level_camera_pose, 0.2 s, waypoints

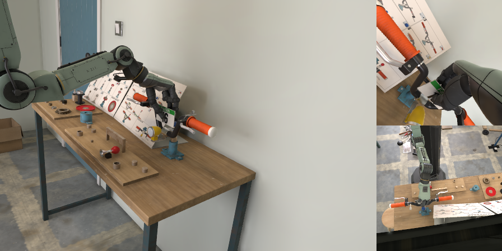R -49 314 1016, 38 92 -14, 73 -20 65, 19, tips 19 37 149, 31 74 149, 8 76 150, -13 52 67. Base. Camera 498, 4 33 94, 99 -11 0
R488579504538592486573480565019t500500500i500500500m500500500r500500500 B500500500

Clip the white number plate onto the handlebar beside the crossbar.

R488580504538592486573480565004t501532488i498487495m499484493
